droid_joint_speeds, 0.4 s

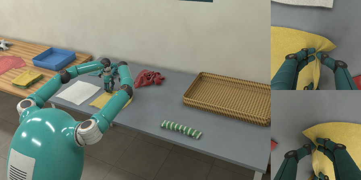R joints 125 36 -82 49 99 -91 -140, 666 -82 30, 0 1 -100, -100 1 0, 0, tips 0 -8 143, 12 9 145, -12 9 146. L joints 127 32 -85 45 -79 90 40, 666 55 30, 1 0 -100, 100 0 1, 1, tips 0 9 144, 12 -9 145, -12 -9 145. Torso joints 331. Base. Camera -638 -1022 1153, 69 45 -56, 49 -87 -10

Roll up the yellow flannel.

[0.00, 0.01, 0.00, 0.02, 0.00, -0.01, 0.01, 0.80, 0.000, -0.063, 0.017, 0.000, 0.052, 0.012, 0.000, 0.052, 0.013, 0.00, 0.01, 0.00, 0.03, 0.00, 0.00, 0.02, 0.79, 0.000, 0.065, 0.018, 0.000, -0.053, 0.013, 0.000, -0.055, 0.013, 0.000, 0.000, 0.000, 0.000]
